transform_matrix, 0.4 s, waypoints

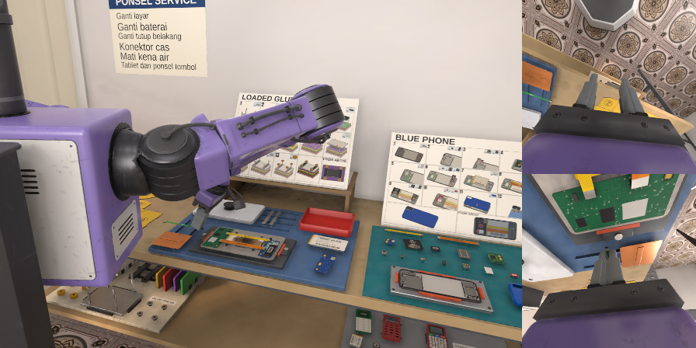R 457 -205 50, 12 40 -91, -95 30 0, 5. L 328 73 141, 0 0 -100, 0 100 0, 40. Camera -515 -399 527, 95 2 -32, 2 -100 1
right matrix: -0.274 -0.954 0.123 0.457 -0.864 0.300 0.404 -0.205 -0.423 0.005 -0.906 0.050; gripper: 0.005
left matrix: -1.000 -0.001 0.000 0.328 -0.001 1.000 -0.002 0.073 0.000 -0.002 -1.000 0.141; gripper: 0.040

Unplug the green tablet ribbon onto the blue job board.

right matrix: -0.272 -0.953 0.129 0.460 -0.861 0.301 0.410 -0.200 -0.430 0.000 -0.903 0.032; gripper: 0.015
left matrix: -1.000 -0.001 0.000 0.327 -0.001 1.000 -0.002 0.073 0.000 -0.002 -1.000 0.141
